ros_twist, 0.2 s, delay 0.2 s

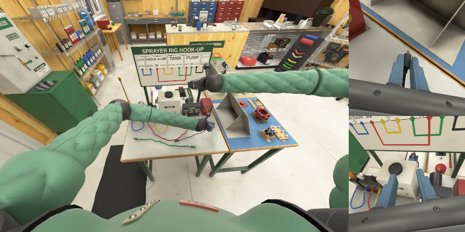R 793 -135 422, 80 37 -47, 42 -91 0, 34. L 716 -328 80, 45 -70 -55, -84 -54 0, 13. Base. Head -1 48. Camera 145 -7 835, 66 -1 -75, -2 -100 0

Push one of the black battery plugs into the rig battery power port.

right_twist: {linear: {x: 0.000, y: 0.000, z: 0.000}, angular: {x: 0.00, y: 0.00, z: 0.00}}
right_gripper: {position: 0.034}
left_twist: {linear: {x: 0.059, y: -0.010, z: 0.001}, angular: {x: 0.07, y: 0.04, z: 0.68}}
left_gripper: {position: 0.000}
cmd_vel: {linear: {x: 0.000, y: 0.000}, angular: {z: 0.00}}
head: {pan: 0.00, tilt: 0.00}
